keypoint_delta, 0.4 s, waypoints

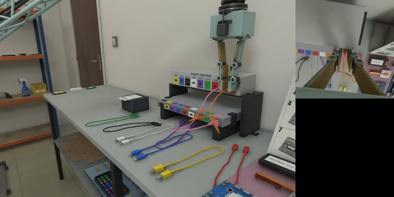R 284 144 722, 0 100 0, 59 0 -81, 19. Camera 343, -1 25 97, 100 4 0

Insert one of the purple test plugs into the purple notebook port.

R451472511511500485489500516
